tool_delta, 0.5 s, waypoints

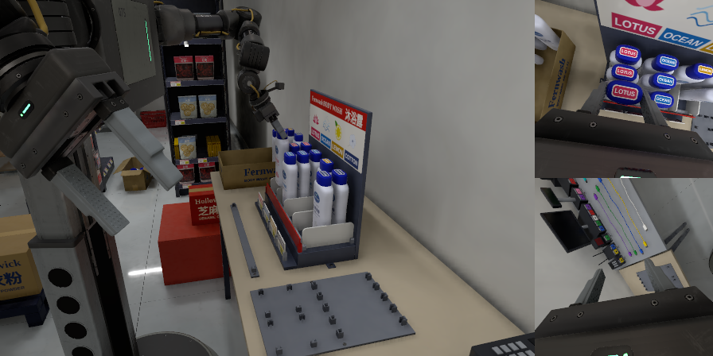R -117 133 280, 63 77 -14, -75 64 16, 70. L 43 310 1173, 51 85 12, 22 0 -98, 57. Base. Camera 607, -1 38 93, 100 1 0

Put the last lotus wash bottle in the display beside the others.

R500500499500500500500 L471500546500500500491 B500500500
